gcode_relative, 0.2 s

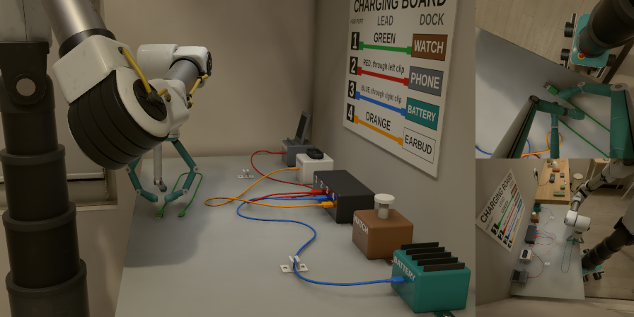R 219 -148 5, -7 -16 -98, 37 91 -18, 42, tips 0 53 154, 12 8 167, -13 8 168. Base. Camera -8 -1017 362, 40 88 -27, 91 -41 0

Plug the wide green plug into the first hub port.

G91 G1 X0.0 Y-0.2 Z-10.7 A0.0 B0.0 C0.0 S41.9
